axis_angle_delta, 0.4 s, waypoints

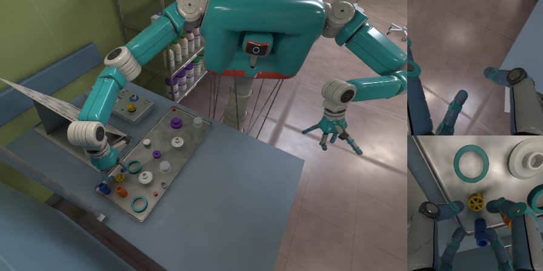R 541 -510 934, 1 1 -100, 100 -1 1, 44, tips 0 -29 123, 29 0 123, 0 29 123, -29 0 123. L 420 272 993, 27 28 -92, 66 -75 -4, 36, tips 0 25 124, 96 0 108, 0 -24 123, -96 0 108. Base. Camera 842 -199 1578, -59 0 -81, -4 100 3

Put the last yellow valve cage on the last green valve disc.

right position: 0.4 0.1 -3.8; rotation: -0.61 -0.79 -0.12 0.1; thumb: 0.0 0.1 0.0; index: -0.1 0.0 0.0; middle: 0.0 -0.1 0.0; ring: 0.2 0.0 0.0
left position: 0.0 0.0 0.0; gripper: 3.6; index: -0.1 0.0 0.0; middle: 0.0 -0.1 0.0
base: 0.0 0.0 -0.1
